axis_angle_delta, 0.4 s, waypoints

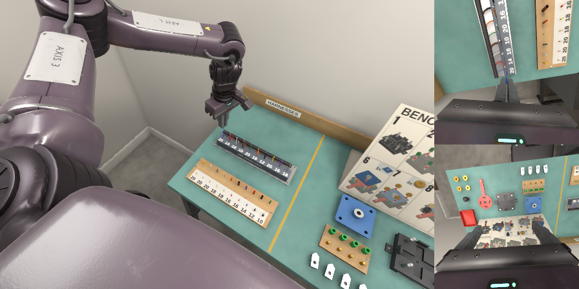R 482 -352 322, 0 0 -100, 0 100 0, 110. L 511 295 108, 0 0 -100, -97 25 0, 4. Base. Head 35 54. Camera 116 42 641, 47 33 -81, 57 -82 0

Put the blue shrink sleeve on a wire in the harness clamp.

right position: 0.0 0.0 0.0; rotation: 0.04 -0.99 -0.12 0.1
left position: -0.1 0.0 -0.9; gripper: 0.0
base: 0.0 0.0 0.0
head: -0.1 0.0
